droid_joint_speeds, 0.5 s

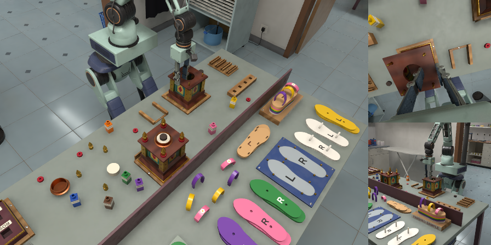R joints -16 15 -11 129 4 37 2, 387 36 930, 0 0 -100, 0 -100 0, 36. Torso joints 354. Base. Camera 1030 -713 1746, -41 52 -75, 73 68 6

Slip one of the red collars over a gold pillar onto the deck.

[0.00, 0.00, 0.00, 0.00, 0.00, 0.00, 0.00, 0.59, 0.000, 0.000, 0.000, 0.000]
